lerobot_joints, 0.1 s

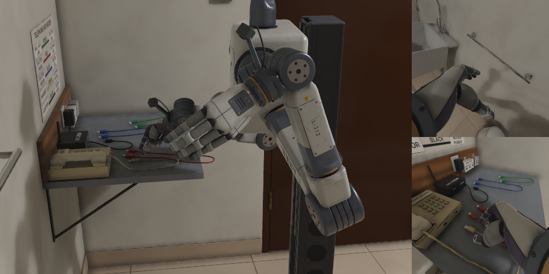R joints -15 14 -17 134 -33 -87 102, 426 -246 831, 56 16 -81, 28 -96 0, 17, tips 15 23 124, 15 66 125, 6 43 74, -10 40 66, -21 39 59. L joints -30 40 105 137 87 -101 75, 242 502 1167, 72 -39 -57, -43 -90 8, 96, tips 15 12 123, 21 -106 124, 4 -106 125, -13 -107 122, -28 -104 102. Torso joints 685. Base. Camera 202 1430 1499, 0 -94 -35, -100 0 -2
{"right_j1.pos": -14.6, "right_j2.pos": 13.5, "right_j3.pos": -17.3, "right_j4.pos": 134.2, "right_j5.pos": -32.6, "right_j6.pos": -86.9, "right_j7.pos": 101.8, "right_grip.pos": 17, "right_thumb_x.pos": 15.4, "right_thumb_y.pos": 23.1, "right_thumb_z.pos": 123.9, "right_index_x.pos": 15.4, "right_index_y.pos": 66.0, "right_index_z.pos": 124.6, "right_middle_x.pos": 6.1, "right_middle_y.pos": 43.4, "right_middle_z.pos": 74.1, "right_ring_x.pos": -9.7, "right_ring_y.pos": 39.9, "right_ring_z.pos": 66.0, "right_little_x.pos": -21.2, "right_little_y.pos": 38.9, "right_little_z.pos": 59.4, "left_j1.pos": -29.8, "left_j2.pos": 40.5, "left_j3.pos": 104.6, "left_j4.pos": 137.3, "left_j5.pos": 87.5, "left_j6.pos": -100.8, "left_j7.pos": 74.8, "left_grip.pos": 100, "left_thumb_x.pos": 15.0, "left_thumb_y.pos": 12.0, "left_thumb_z.pos": 123.1, "left_index_x.pos": 21.1, "left_index_y.pos": -105.6, "left_index_z.pos": 124.2, "left_middle_x.pos": 4.0, "left_middle_y.pos": -106.2, "left_middle_z.pos": 125.3, "left_ring_x.pos": -12.6, "left_ring_y.pos": -106.9, "left_ring_z.pos": 121.5, "left_little_x.pos": -28.1, "left_little_y.pos": -104.4, "left_little_z.pos": 102.2, "t1.pos": 684.6, "forward.pos": 0.0, "left.pos": 0.0, "turn_left.pos": 0.0}

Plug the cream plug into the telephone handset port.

{"right_j1.pos": -14.6, "right_j2.pos": 13.5, "right_j3.pos": -17.3, "right_j4.pos": 134.2, "right_j5.pos": -32.6, "right_j6.pos": -86.9, "right_j7.pos": 101.7, "right_grip.pos": 11, "right_thumb_x.pos": 15.0, "right_thumb_y.pos": 26.2, "right_thumb_z.pos": 123.8, "right_index_x.pos": 15.6, "right_index_y.pos": 65.3, "right_index_z.pos": 124.8, "right_middle_x.pos": 6.1, "right_middle_y.pos": 43.5, "right_middle_z.pos": 73.3, "right_ring_x.pos": -9.7, "right_ring_y.pos": 39.9, "right_ring_z.pos": 65.9, "right_little_x.pos": -21.1, "right_little_y.pos": 38.9, "right_little_z.pos": 58.5, "left_j1.pos": -29.8, "left_j2.pos": 40.5, "left_j3.pos": 104.6, "left_j4.pos": 137.3, "left_j5.pos": 87.5, "left_j6.pos": -100.8, "left_j7.pos": 74.8, "left_grip.pos": 100, "left_thumb_x.pos": 15.0, "left_thumb_y.pos": 12.0, "left_thumb_z.pos": 123.1, "left_index_x.pos": 21.1, "left_index_y.pos": -105.6, "left_index_z.pos": 124.2, "left_middle_x.pos": 4.0, "left_middle_y.pos": -106.2, "left_middle_z.pos": 125.3, "left_ring_x.pos": -12.6, "left_ring_y.pos": -106.9, "left_ring_z.pos": 121.5, "left_little_x.pos": -28.2, "left_little_y.pos": -104.4, "left_little_z.pos": 102.2, "t1.pos": 684.6, "forward.pos": 0.0, "left.pos": 0.1, "turn_left.pos": 0.0}
